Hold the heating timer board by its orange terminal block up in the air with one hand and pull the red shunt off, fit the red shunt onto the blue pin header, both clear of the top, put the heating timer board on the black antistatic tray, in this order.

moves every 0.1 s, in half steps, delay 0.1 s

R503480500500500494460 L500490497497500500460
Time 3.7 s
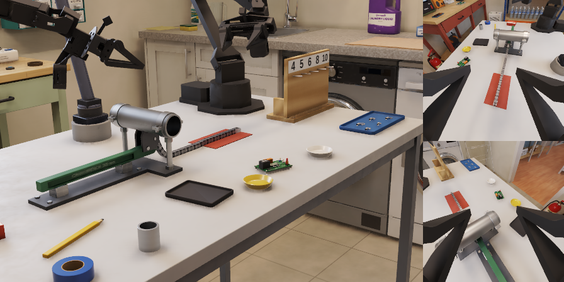C517 R462545536586548518524492403066 L515549612468543415407504537066

R506478497495496494460 L500480492495506489460
R511476495483490491460 L502464482491518473460
R520476492472484491462 L504450472484530454466
R527478491463478490500 L505446465481540441500
R530482491458474490500 L507450463479546434500
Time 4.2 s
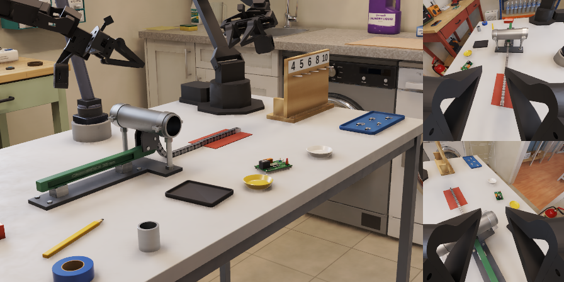C517 R463545536586548518531481407031 L515546610466544417413519545029

R530486491455472490500 L508456462478550433500
R531486492455470490500 L510464461478552433500
R530486494454470489500 L510470461476552434500
R530486494454468489500 L508478459475552436500
R530486494454468489500 L507482461474552437500
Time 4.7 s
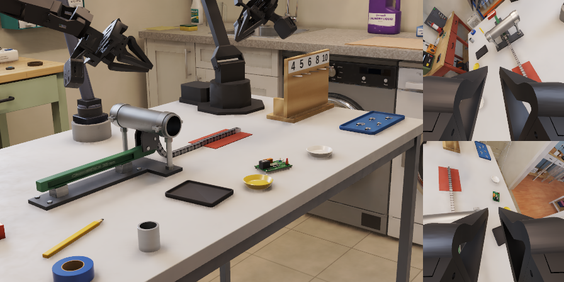C517 R468547535583552520548451427015 L517541603460550423451559564017

R530486491454468489500 L507486461472554438500
R531486490454468489500 L505488462473554440500
R531486490454466489500 L505490462472556441500
R533486491454466489500 L507492461471558443500
R533488491456466489500 L507496461469558444500
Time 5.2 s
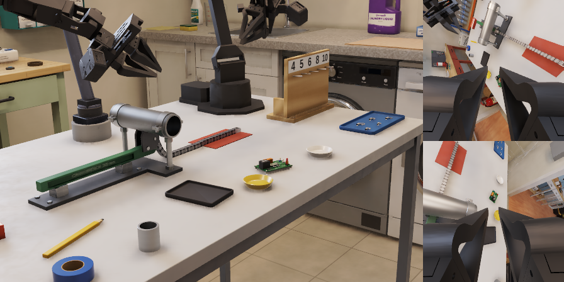C517 R472549534580556523560429462015 L518542596455556431505579561017

R533488491455466487500 L508498459468558445500
R531488490455464487500 L507500461468558445500
R531486490455464487500 L508502462466560447500
R531486490455462487500 L508504462465562448500
R531484490458462487500 L508504462465562451500
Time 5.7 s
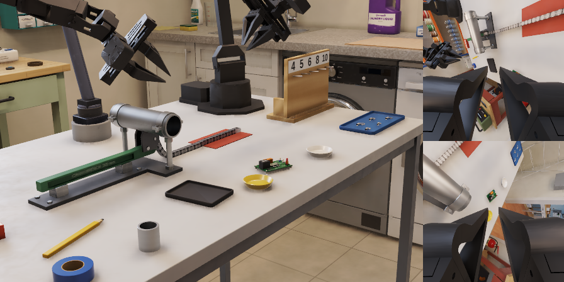C517 R477551533576560525561421503015 L520545590450561439556577531017

R533484491457462486500 L507506461465562451500
R533484491459462486500 L504508461465562454500
R533484491457462486500 L501510460463564455500
R533484491457460486500 L501512460462564456500
R533486491457460486500 L504514461460566458500
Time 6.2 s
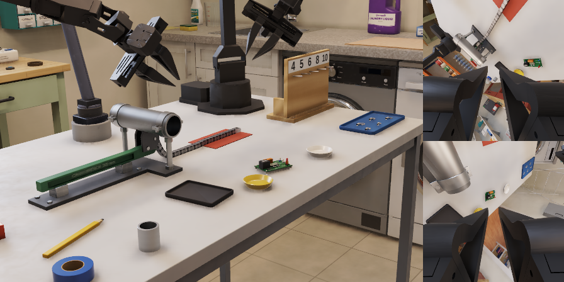C517 R482553532572563527550425544015 L522549583445565448581556484017

R530486491458460485500 L505514462462566459500
R530486491458460485500 L507516463460566461500
R530486491459460483500 L505516465459566462500
R531486490459458483500 L505518465457568463500
R531486490461458485500 L505518465459568465500
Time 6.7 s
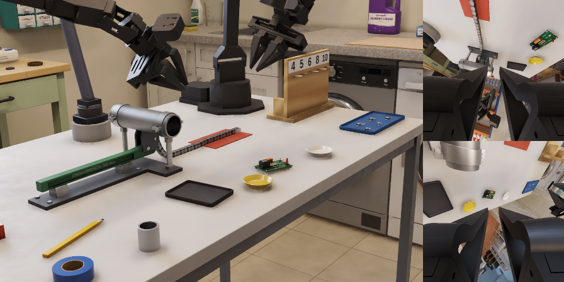C517 R487555532568567529524443578015 L523556576441569458571520432017

R533484488461458485500 L508522456464558471500
R531484490462458483500 L513530441474540481500
R531484490462458483500 L516544427482522490500
R531484490462456483500 L516554421
R531484490462456483500 L515562420
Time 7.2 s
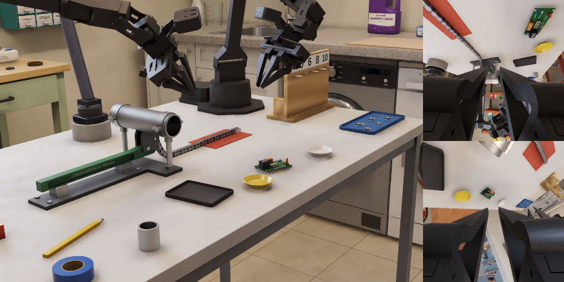C517 R491557531564570531496463593015 L526565568439570464552501414017

R533484488464456482500 L514564418
R533484488464456482500 L512566417
R531484490467456482500 L512568420
R530482491468460483500 L512562425
R527482491472464485500 L513554432
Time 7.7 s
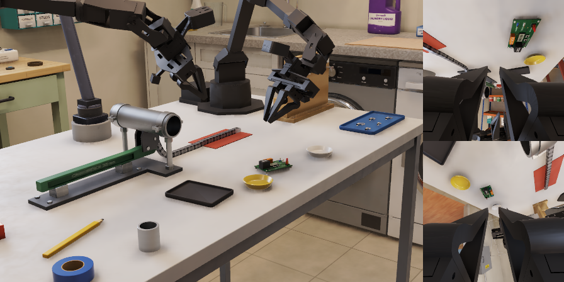C517 R496559530559574533460491591015 L529584553439570464551500414017

R521480491479474487500 L510534447
L507512463
R512474492495494491500
hold
hold
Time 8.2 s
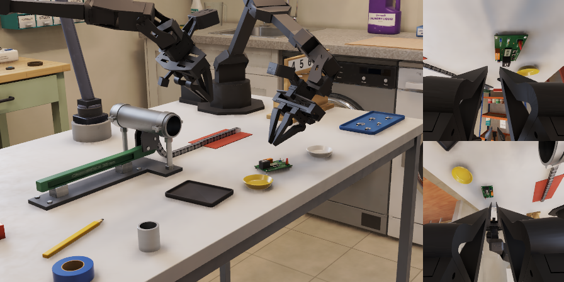C517 R498560529557575533450500586015 L531591547439570464551501414017

L495484486493498498500
L493494484494494503500
L491504484496488504500
L488512487496486507500
L488512484496486507500
L487506477494492503500
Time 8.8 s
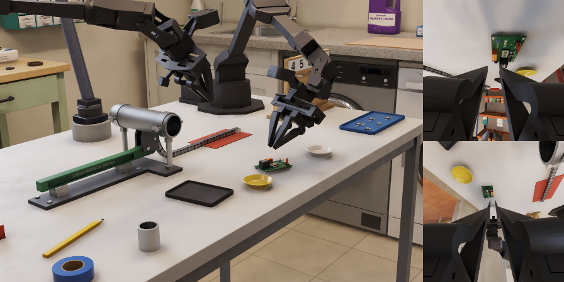C517 R498560529557575533450500586015 L530593546440569460555500417017

L488500478493496501500
hold
hold
hold
L497486491
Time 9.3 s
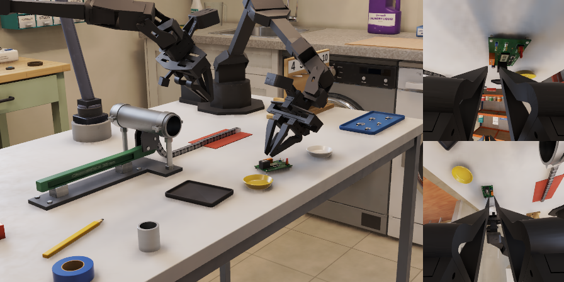C517 R498560529557575533450500586015 L529596544440568457559501419017

L501494499499500501500
L507506504501498501500
L505510506
L507508504
L507502502
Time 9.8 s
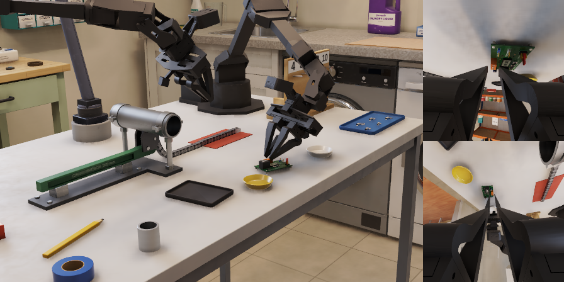C517 R498560529557575533450500586015 L529599545440568458559503419017

L507494499497498500500
L506490497
hold
L504488496497498500483
hold
hold
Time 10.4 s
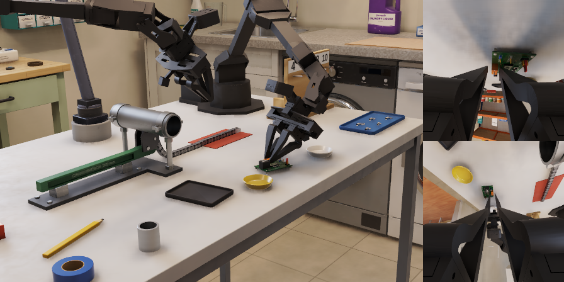C517 R498560529557575533450500586015 L529600545440568458559503419016

hold
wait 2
L499462496494500500500
L493440496493500498500
L473432492
L455430487
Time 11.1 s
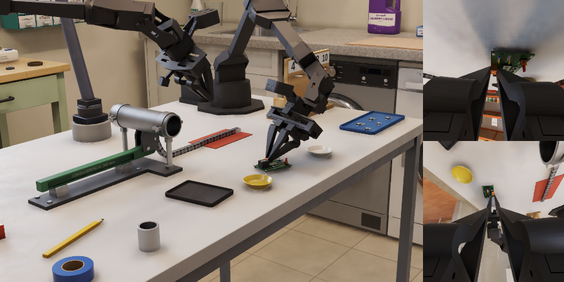C517 R498560529557575533450500586015 L528598545440568458560504420007

L438438484492500497500
L434450485
L452454487
L473456489492498500500
hold
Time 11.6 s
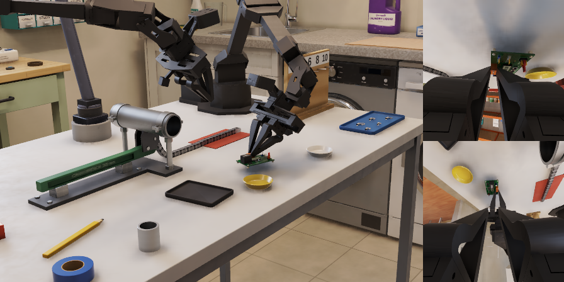C517 R498560529557575533450500586015 L518596544440569459559503419007

hold
L507480493493498501500
L511502495494498503500
L513514496
L513520499
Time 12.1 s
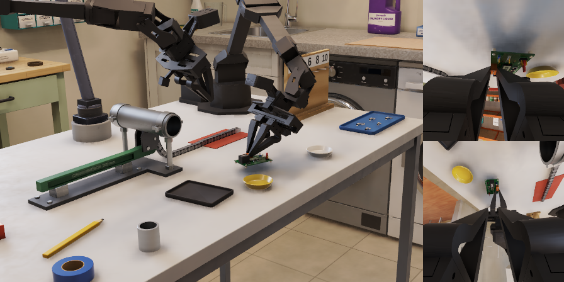C517 R498560529557575533450500586015 L518597544440568458559503419007

L509510497
L504496496497498500500
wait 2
L504484493496498498500
L506478492496498498510
L505476490494498500508
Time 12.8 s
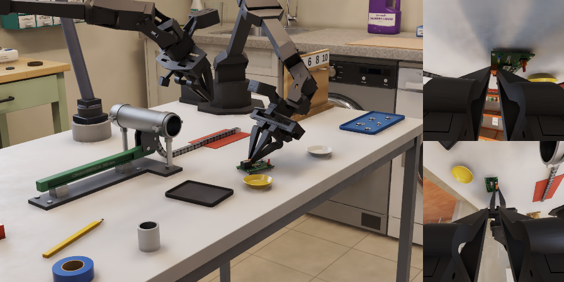C517 R498560529557575533450500586015 L519600544440567457560503420008

hold
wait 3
L510452493
R509476497 L517428495493498498500
R524484513 L527404502493494498500
R543498531 L538382505489488497500
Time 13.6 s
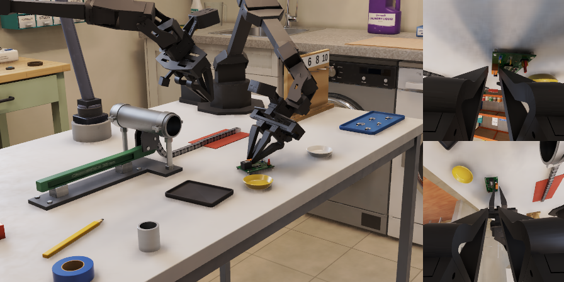C517 R498560529557575533450500586015 L519600545439568458560505420015

R564520553 L555370517487480498500
R574538570 L566370532489474500500
R574552576 L571368543490472501500
R567560568 L571364549490470501500
R559562557 L564366550490470501500
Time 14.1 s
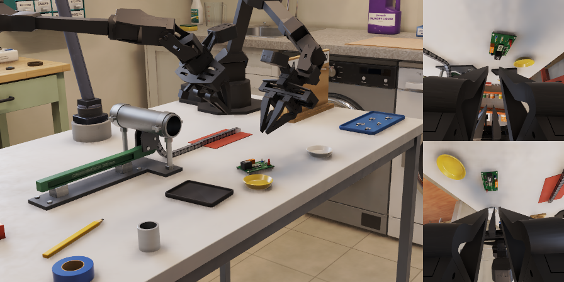C517 R508570537557575533450500586015 L529582549444566450569503427015

R554564545502500493500 L557372548490472501500
R548556537 L548386542493476501500
R543544528 L540402537493480501500
R533518521500500492500 L526426525
R522494515
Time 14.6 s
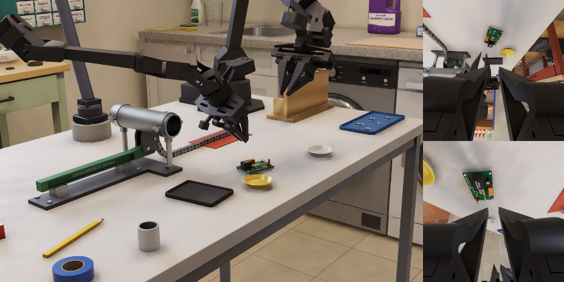C517 R517588545557575533449500586015 L540564558453564440581504441015

hold
hold
R513480499505502487500
R516492493508502485500
R520498498508502485500
